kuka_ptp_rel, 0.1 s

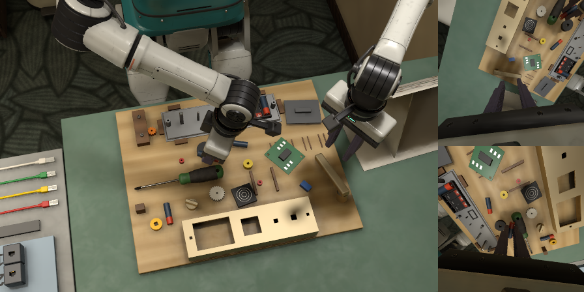R joints 106 1 -118 72 -64 82 3, 474 -30 876, -10 -18 -98, 86 -51 1, 13. L joints 108 36 -107 78 -74 87 -17, 544 231 949, 0 0 -100, -83 -56 0, 34. Torso joints 321. Base. Camera 957 -140 1904, -43 12 -89, 21 98 3

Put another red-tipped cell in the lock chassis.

R: PTP_REL {A1 0.46, A2 -0.76, A3 0.36, A4 1.50, A5 2.16, A6 -0.98, A7 9.68}
R: GRIP(7.1)
L: PTP_REL {A1 0.01, A2 0.04, A3 0.00, A4 0.05, A5 -0.01, A6 -0.01, A7 0.02}
